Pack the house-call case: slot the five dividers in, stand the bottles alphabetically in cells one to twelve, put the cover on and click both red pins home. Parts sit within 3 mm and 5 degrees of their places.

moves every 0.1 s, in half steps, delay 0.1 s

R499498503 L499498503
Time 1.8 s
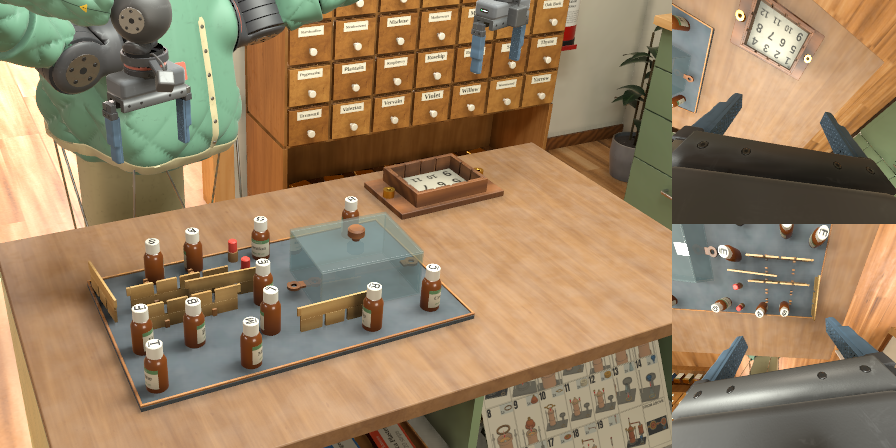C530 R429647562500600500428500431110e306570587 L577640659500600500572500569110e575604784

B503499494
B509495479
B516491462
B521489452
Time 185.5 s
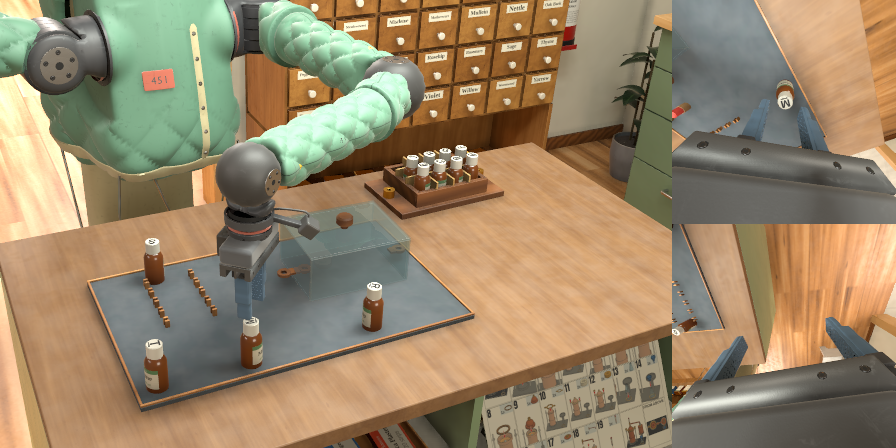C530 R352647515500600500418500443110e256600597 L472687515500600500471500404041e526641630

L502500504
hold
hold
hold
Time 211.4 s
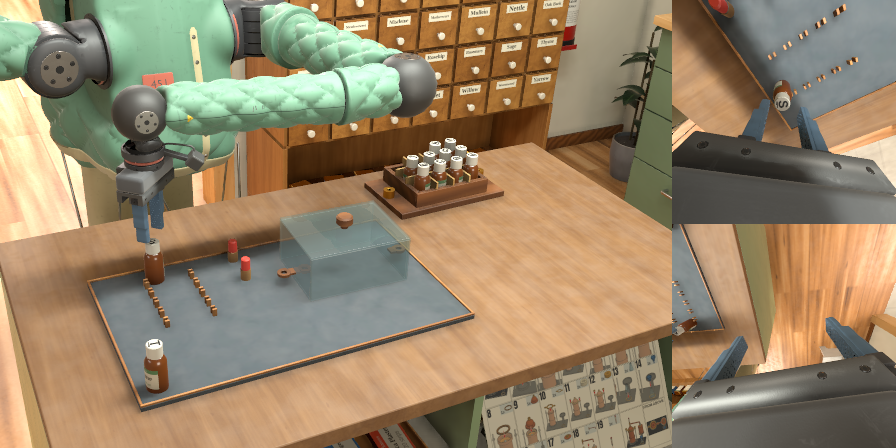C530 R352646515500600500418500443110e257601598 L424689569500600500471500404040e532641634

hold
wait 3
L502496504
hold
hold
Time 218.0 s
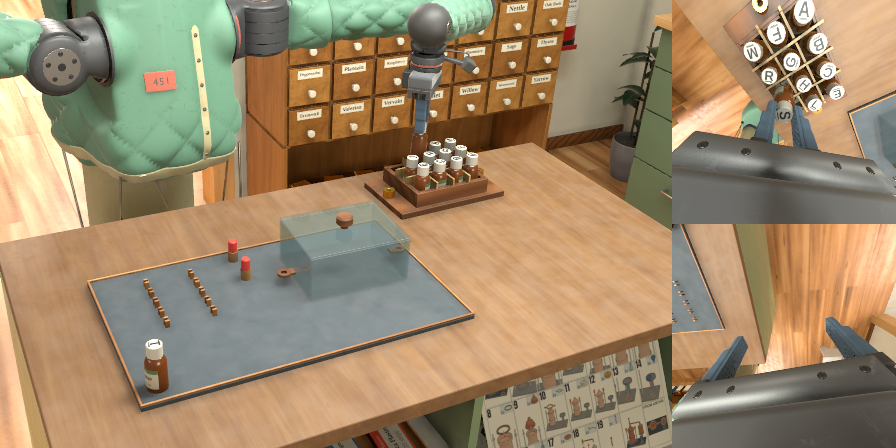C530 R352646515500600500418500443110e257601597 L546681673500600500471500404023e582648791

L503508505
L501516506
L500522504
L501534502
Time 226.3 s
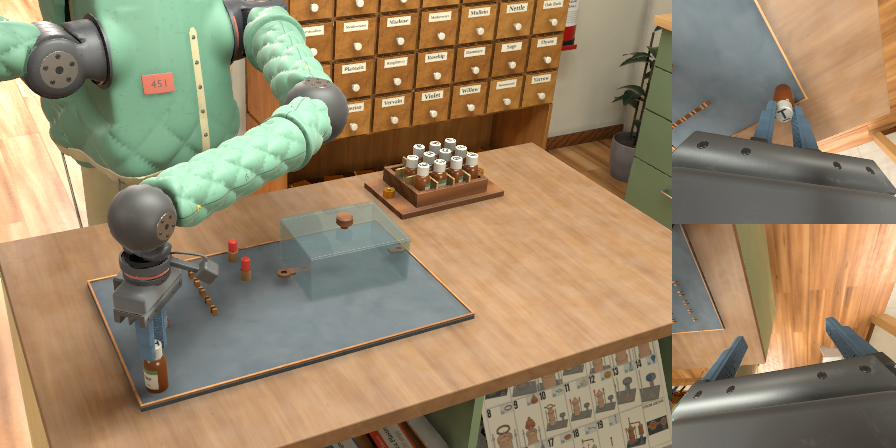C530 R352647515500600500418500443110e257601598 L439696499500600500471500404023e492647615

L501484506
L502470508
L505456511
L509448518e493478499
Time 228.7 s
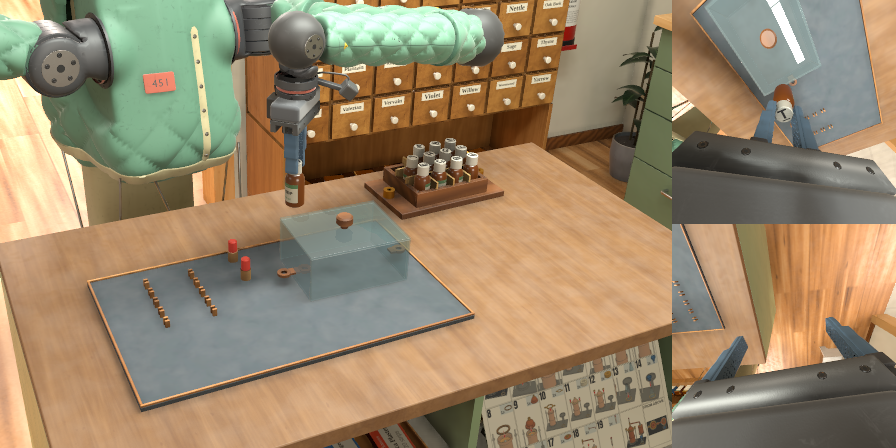C530 R352647515500600500418500443110e256601598 L487660583500600499471500404023e570629677

L557498601e548512588
L556498599
L555498598
L555498598
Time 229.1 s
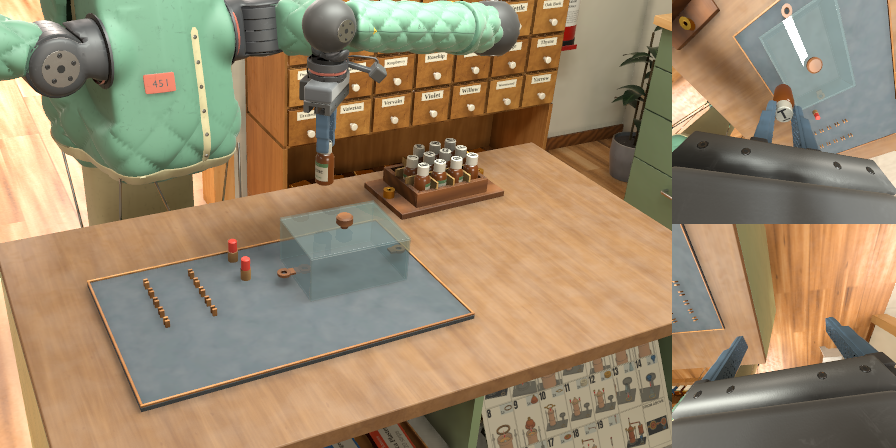C530 R352646515500600500418500443110e256601598 L499660604500600500471500404023e580631698

L559498600e537514604
L558498599e530510605
L556498599e527516609
L556500599e520520608
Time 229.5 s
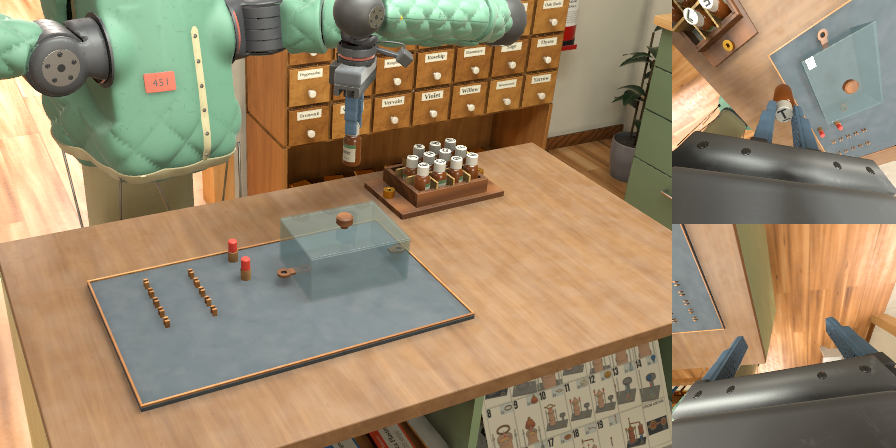C530 R352646515500600500418500443110e256601597 L510660623500600499471500404023e586633716

L558498599e514514613
L557500597
L555504598
L552512595
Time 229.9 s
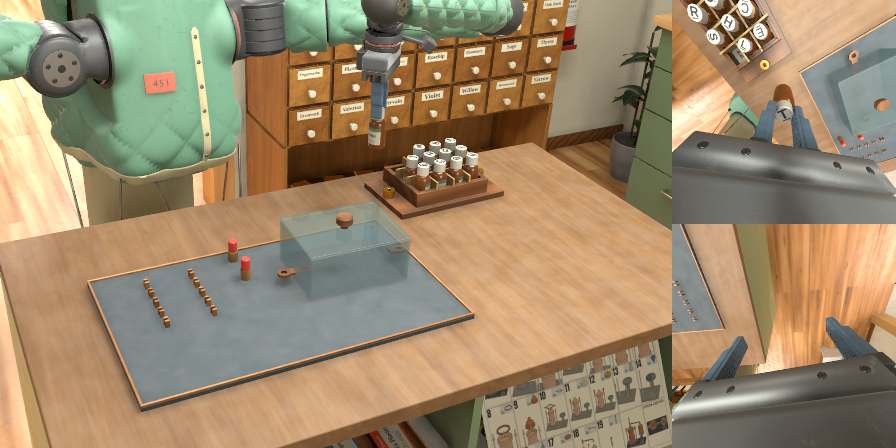C530 R352646515500600500418500443110e257602597 L524661646500600500471500404023e590638749

L547526584
L539538568500500500500
L535540559e488518581
L530536550
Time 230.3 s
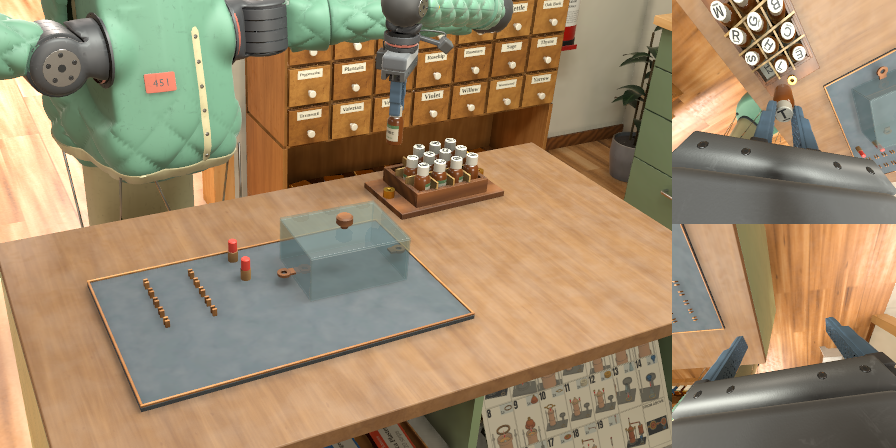C530 R352647515500600500418500443110e257601597 L533669662500600500471500404023e588643772

L522536541
L515540531
L510538517
L503532507
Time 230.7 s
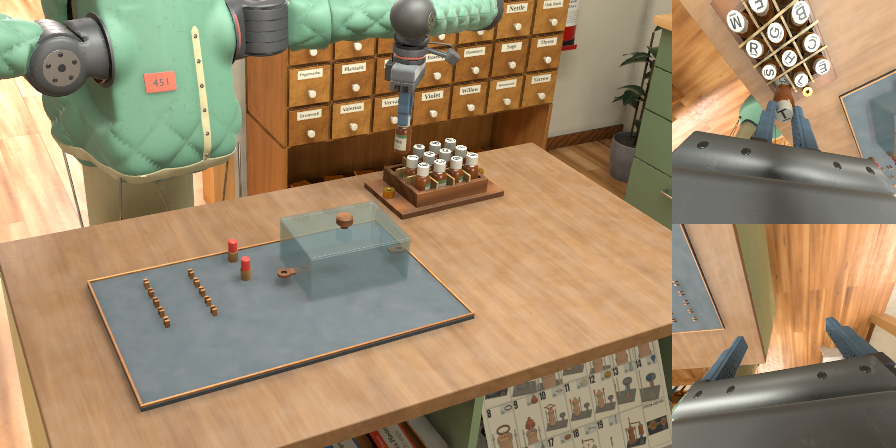C530 R352646515500600500418500443110e257601597 L536677668500600500471500404023e585646782

L501520502
L499510503
hold
hold
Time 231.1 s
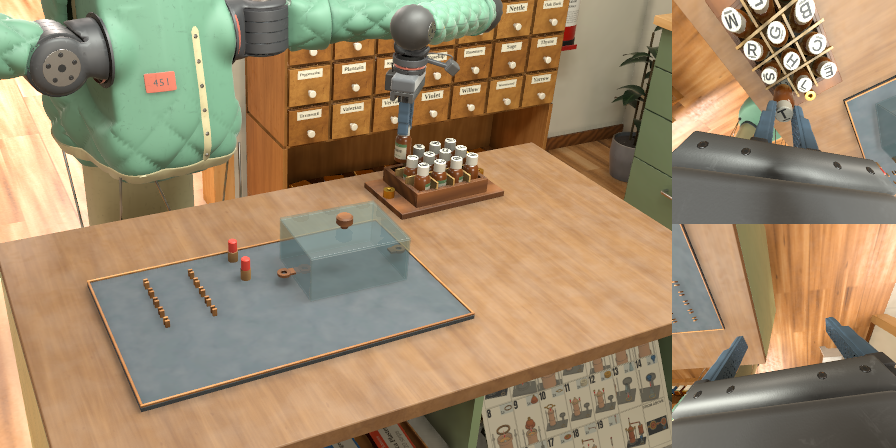C530 R352647514500600500418500443110e257601597 L537681668500600500471500404023e585647782

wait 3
L501498502
L500500500
hold
hold
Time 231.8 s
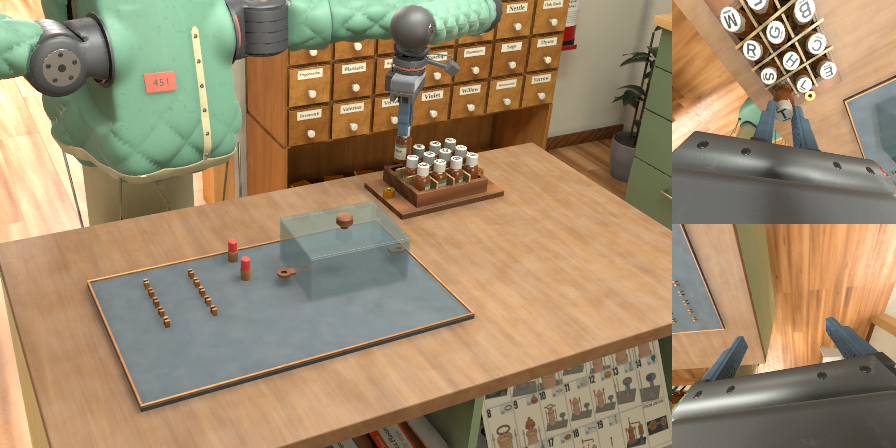C530 R352647515500600500418500443110e257601597 L537681668500600500471500404023e585647782

hold
L502504504
L502512504
L502526504
L500538504
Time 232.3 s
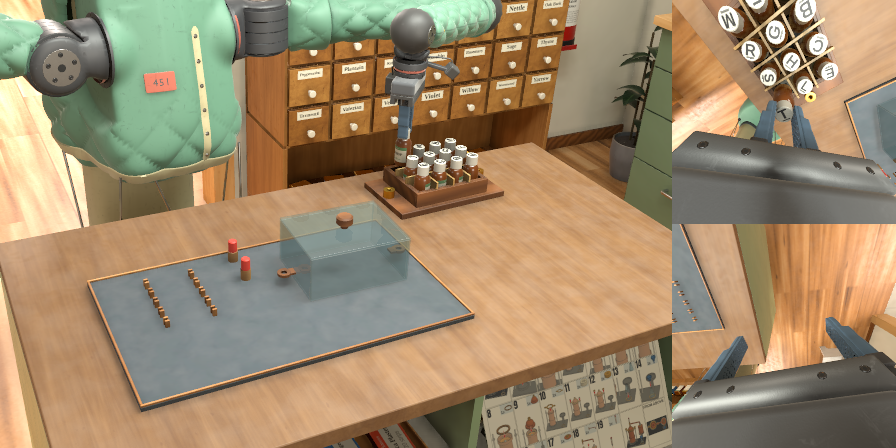C530 R352647515500600500418500443110e257601597 L537684668500600500471500404023e585648783

L499546503
L501542502
L501532502
L499518503500500500510
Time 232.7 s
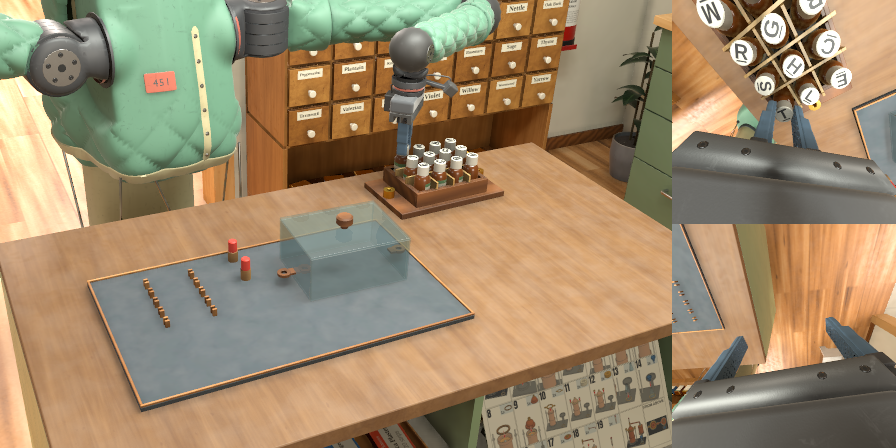C530 R352647515500600500418500443110e257601597 L537693668500600500471500404023e585650784

L499508503500500500508
hold
hold
hold
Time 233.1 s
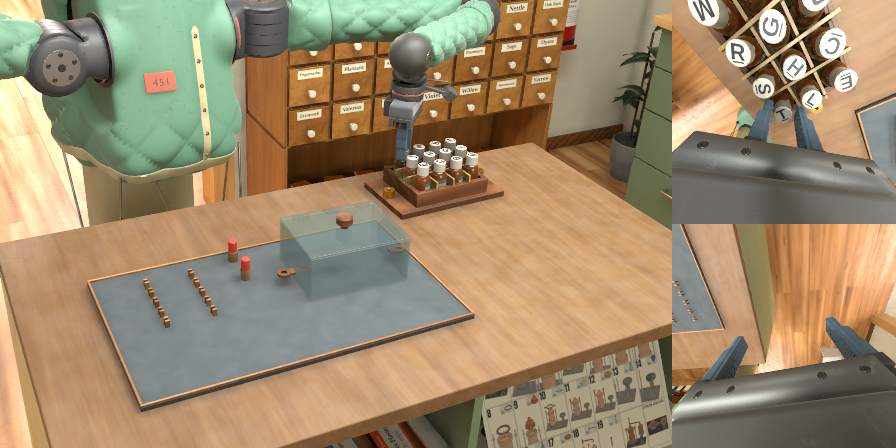C530 R352647515500600500418500443110e257601597 L537694668500600500471500404031e585651784

hold
hold
hold
L499488503
L499474503
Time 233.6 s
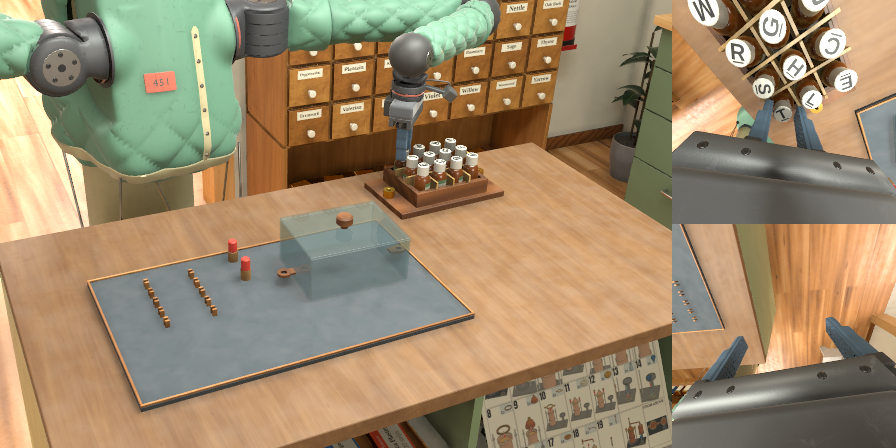C530 R352647515500600500418500443110e257601597 L537694668500600500471500404031e585651784

Re508492494 L498462496e506484484
L495456489500500500520
L489460472
L485466459
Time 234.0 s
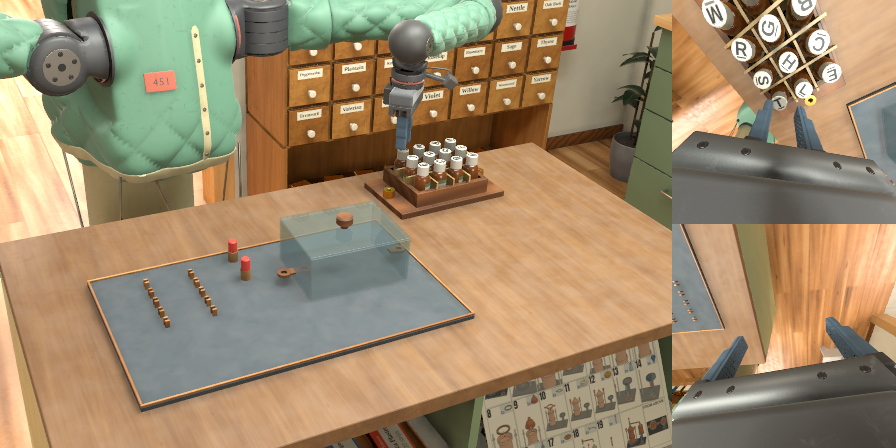C530 R352646515500600500418500443110e257601597 L535685665500600500471500404035e586648779

L482462449
L480454443
L473460429
L467474412
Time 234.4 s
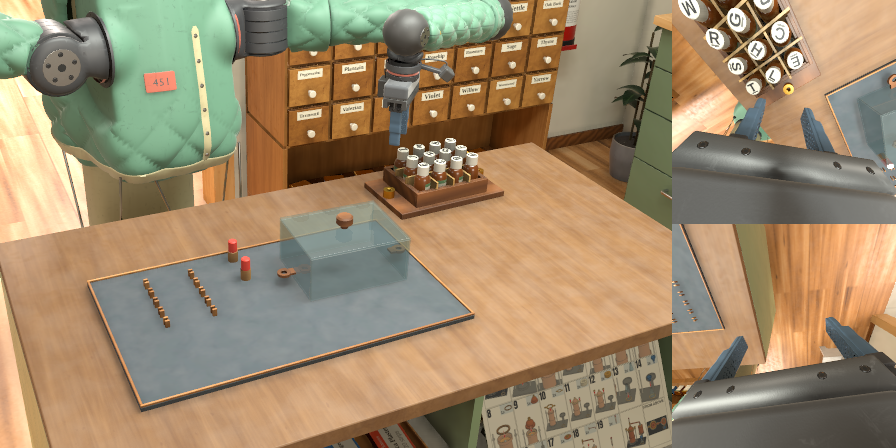C530 R352647515500600500418500443110e257601597 L531677651500600500471500404051e589645760

L464488402e507490370
L463494400e500488374
L462498401e494496376
L461498399e489502375
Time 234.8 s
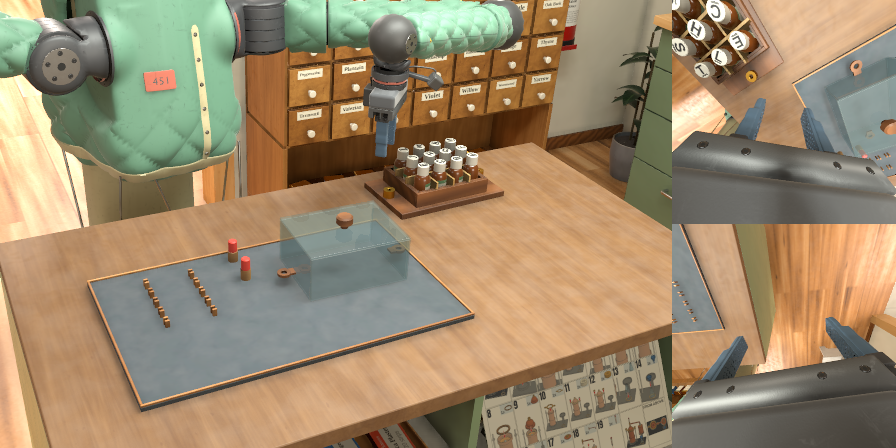C530 R352647514500600500418500443110e257602597 L523676629500600501471501404051e590643734

L463496398e482494378
L464500402
L464502402
L464500402
